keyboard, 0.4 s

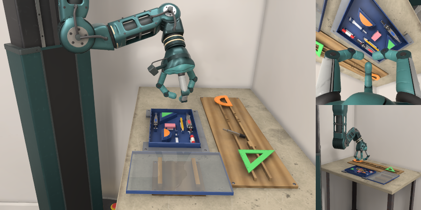R 74 327 772, 13 99 2, -18 0 98, 23, tips 0 -20 136, 17 10 136, -17 10 136. Base. Camera 427, 1 41 91, 100 -2 0

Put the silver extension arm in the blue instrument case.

> d32 r32 s14 i12 e35 l17 x4 thumb 0 2 1 index 0 1 1 middle -1 1 2
